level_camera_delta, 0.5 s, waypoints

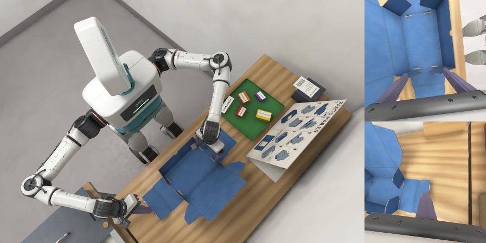R -252 1124 -14, 48 88 -4, -67 34 -66, 0. L 36 1115 268, -4 100 -7, -70 2 72, 118. Base. Camera 1212, -8 93 35, 100 8 0

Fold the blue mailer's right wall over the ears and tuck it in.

R490548473502500501500 L498521503503501502423 B500500500
